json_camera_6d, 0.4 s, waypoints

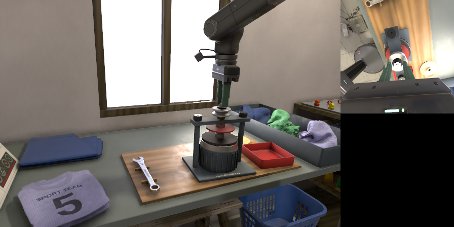R 173 -39 773, -2 96 27, -16 -27 95, 31. Base. Camera 423, 2 -96 -28
{"arm": {"position": [0.173, -0.039, 0.773], "rotation": [-0.986, 0.029, -0.162, -0.164, -0.270, 0.949], "gripper": 0.031}, "base": [0.000, 0.000, 0.000]}

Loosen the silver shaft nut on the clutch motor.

{"arm": {"position": [0.173, -0.039, 0.773], "rotation": [-0.977, 0.045, -0.209, -0.214, -0.272, 0.938], "gripper": 0.000}, "base": [0.000, 0.000, 0.000]}
